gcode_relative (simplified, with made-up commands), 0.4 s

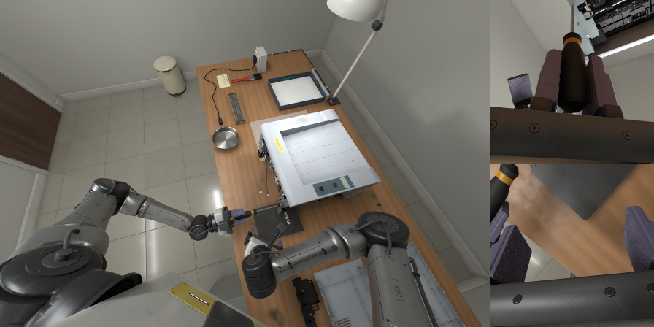R 232 -41 194, 47 -1 -88, -2 -100 0, 94. L 278 69 133, 63 -78 0, 65 52 56, 24. Base. Head 24 66. Camera 214 25 827, 37 17 -91, 41 -91 0

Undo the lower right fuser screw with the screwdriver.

T2 G91 G1 X1.1 Y1.4 Z1.1 A-33.4 B34.3 C-10.5 S0.3
